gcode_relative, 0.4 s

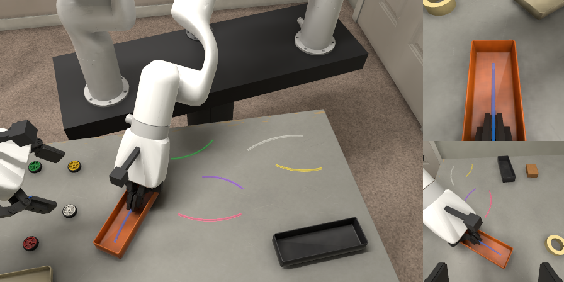R 499 -448 224, 17 71 -68, 97 -24 0, 89. L 467 -328 34, 44 -41 -80, -68 -74 0, 4. Camera 905 -312 782, -57 20 -80, 33 95 0

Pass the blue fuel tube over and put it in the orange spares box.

T1 G91 G1 X-0.1 Y0.0 Z0.0
T2 G91 G1 X0.0 Y0.7 Z0.1 A0.0 B0.0 C0.0 S15.9
